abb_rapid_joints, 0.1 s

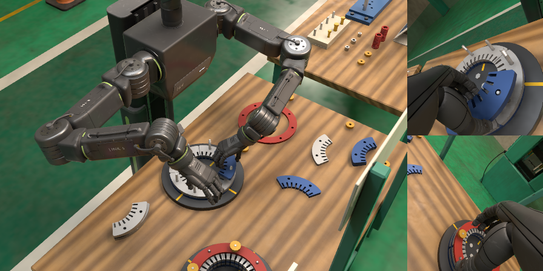R joints 88 89 -70 118 90 -70 14, 452 -361 237, 0 0 -100, 96 29 0, 58, tips 13 4 105, 17 75 105, 4 75 106, -11 75 102, -23 77 91. L joints 86 7 -98 89 119 -62 -65, 363 -123 73, 0 0 -100, 73 68 0, 40, tips 12 -11 105, 18 -63 105, 3 -64 105, -10 -67 102, -23 -59 92. Torso joints 712. Base. Camera 884 -911 1172, -43 54 -72, 79 61 -1
T_ROB_R: MoveAbsJ [87.6,88.8,-69.7,118.2,89.9,-69.5,13.8], vmax, fine, tool0;
T_ROB_R: g_MoveTo 58.3;
T_ROB_R: Set_thumb [12.6,3.9,104.6];
T_ROB_R: Set_index [17.4,74.9,105.5];
T_ROB_R: Set_middle [3.8,74.8,105.5];
T_ROB_R: Set_ring [-10.6,75.0,101.9];
T_ROB_R: Set_little [-23.4,76.6,91.2];
T_ROB_L: MoveAbsJ [85.5,6.8,-97.7,89.4,118.7,-62.2,-64.7], vmax, fine, tool0;
T_ROB_L: g_MoveTo 40.5;
T_ROB_L: Set_thumb [12.3,-10.5,104.6];
T_ROB_L: Set_index [17.5,-63.5,105.3];
T_ROB_L: Set_middle [3.2,-63.7,105.4];
T_ROB_L: Set_ring [-10.5,-66.6,102.3];
T_ROB_L: Set_little [-23.4,-59.2,91.8];
Set_torso [712.4];
Set_base [0.0,0.0,0.0];

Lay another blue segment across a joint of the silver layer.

T_ROB_R: g_MoveTo 58.2;
T_ROB_R: Set_thumb [12.7,4.2,104.6];
T_ROB_R: Set_index [17.3,75.0,105.4];
T_ROB_R: Set_middle [3.8,74.9,105.5];
T_ROB_R: Set_ring [-10.6,75.4,101.9];
T_ROB_R: Set_little [-23.6,76.5,91.7];
T_ROB_L: MoveAbsJ [84.8,6.8,-98.1,89.2,118.2,-61.8,-65.1], vmax, fine, tool0;
T_ROB_L: g_MoveTo 25.6;
T_ROB_L: Set_thumb [13.0,-38.5,97.7];
T_ROB_L: Set_index [17.3,-47.2,101.4];
T_ROB_L: Set_middle [3.5,-53.6,102.8];
T_ROB_L: Set_ring [-10.5,-63.7,102.1];
T_ROB_L: Set_little [-23.4,-59.1,91.8];
Set_base [-0.2,-0.1,0.0];
